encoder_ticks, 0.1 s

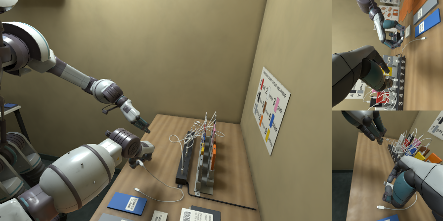R joints 45 52 -49 114 64 -56 11, 572 -126 128, -15 19 -97, 76 65 1, 2, tips 24 42 133, 27 73 135, 9 55 79. L joints 44 45 -53 129 19 -54 -8, 600 52 201, 64 9 -76, -34 93 -17, 10, tips 21 -36 153, 24 -80 155, 9 -54 93. Torso joints 542. Base. Camera 610 -799 718, 10 89 -44, 99 -10 2
2561,2636,1495,3351,2780,1413,2176,2,24,42,133,27,73,135,9,55,79,2544,2559,1446,3513,2266,1435,1959,10,21,-36,153,24,-80,155,9,-54,93,542,0,0,2048

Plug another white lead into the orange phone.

2550,2655,1556,3360,2858,1421,2290,0,25,48,130,28,66,132,9,56,79,2544,2558,1446,3513,2266,1434,1960,11,21,-36,154,24,-80,155,9,-54,92,542,0,0,2048
